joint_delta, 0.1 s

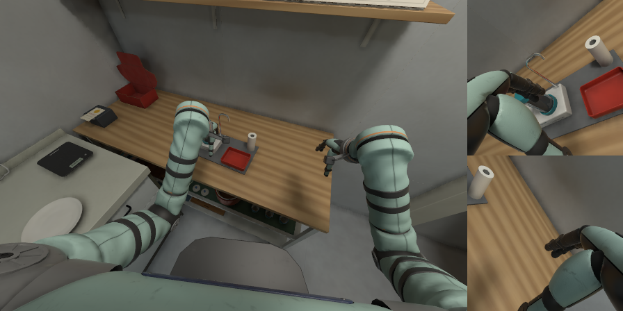R joints 21 29 -3 132 79 -140 81, 413 -251 254, 0 0 -100, 100 0 0, 81, tips 13 -10 103, 18 89 104, 3 90 105. L joints 31 1 -12 121 55 -147 78, 452 117 257, 0 0 -100, -100 0 0, 81, tips 13 10 103, 18 -89 104, 3 -90 105. Torso joints 344. Base. Head 6 50. Camera 87 4 667, 61 7 -79, 10 -99 -1

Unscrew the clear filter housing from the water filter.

R499500502499499503496500 L501499498499499500501500 B523557477
